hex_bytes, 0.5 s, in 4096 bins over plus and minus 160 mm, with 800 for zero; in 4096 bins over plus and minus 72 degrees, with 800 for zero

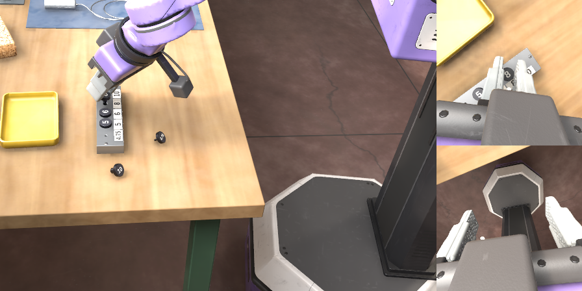R 105 380 1000, 0 100 0, 2 0 100, 94. L -122 568 763, -43 85 32, 60 -1 80, 18. Camera 616, 7 66 75, 99 -10 0

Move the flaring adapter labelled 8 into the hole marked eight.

8008008008008008000007D5800844800800800FFF
